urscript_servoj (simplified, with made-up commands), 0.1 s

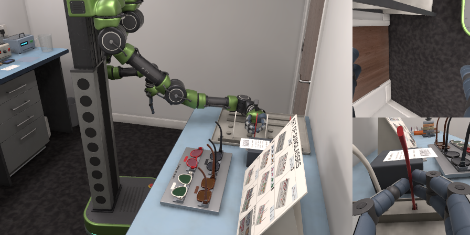R joints -9 40 43 91 69 10, 708 -360 972, -18 -98 -8, -98 18 0, 2, tips 0 -10 146, 12 9 147, -12 9 148. L joints -3 -47 142 0 -103 -12, 234 193 821, 51 -16 -84, -82 20 -53, 126, tips 0 75 145, 12 -74 147, -12 -74 147. Torso joints 595. Base. Camera 461 -1623 1652, -7 89 -44, 100 7 -2
right: servoj([-0.1536, 0.6951, 0.7453, 1.5860, 1.1982, 0.1696])
right: rq_move(251)
right: set_thumb([0.000, -0.010, 0.146])
right: set_index([0.012, 0.009, 0.147])
right: set_middle([-0.012, 0.009, 0.148])
left: servoj([-0.0569, -0.8158, 2.4832, 0.0063, -1.8038, -0.2025])
left: rq_move(0)
left: set_thumb([0.000, 0.075, 0.145])
left: set_index([0.012, -0.074, 0.147])
left: set_middle([-0.012, -0.074, 0.147])
set_torso([0.595])
set_base([0.000, 0.000, 0.0000])

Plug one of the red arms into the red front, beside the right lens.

right: rq_move(255)
right: set_thumb([0.000, -0.007, 0.146])
right: set_index([0.012, 0.005, 0.147])
right: set_middle([-0.012, 0.006, 0.146])
set_base([0.000, 0.000, -0.0002])
